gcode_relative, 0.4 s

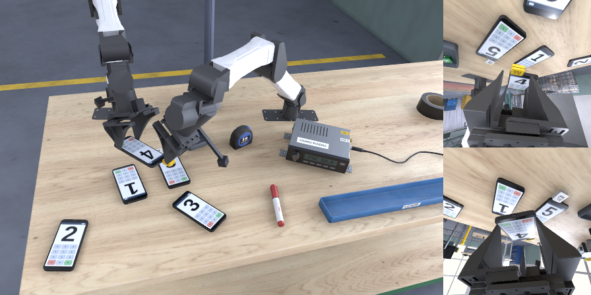R 325 -236 102, 40 25 -88, -80 57 -20, 67. L 393 -104 105, -22 -56 -80, 80 -57 18, 50. Camera 1097 -57 765, -74 8 -66, 6 100 6

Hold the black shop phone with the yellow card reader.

T1 G91 G1 X0.0 Y0.0 Z0.0 A0.0 B0.0 C0.0 S57.1
T2 G91 G1 X-7.1 Y-11.3 Z-19.5 A0.1 B0.1 C0.3 S49.6
